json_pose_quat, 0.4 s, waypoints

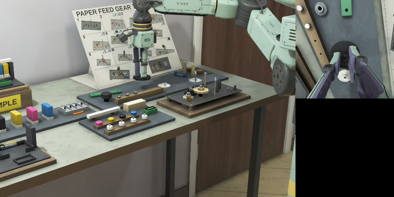R 762 115 77, 0 0 -100, 96 -28 0, 15. Base. Camera -506 1156 570, 72 -61 -34, -64 -77 1
{"arm": {"position": [0.762, 0.115, 0.077], "rotation": [0.000, -0.799, -0.601, 0.000], "gripper": 0.015}, "base": [0.000, 0.000, 0.000]}

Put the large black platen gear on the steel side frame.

{"arm": {"position": [0.690, 0.075, 0.124], "rotation": [0.003, -0.808, -0.589, 0.001], "gripper": 0.000}}
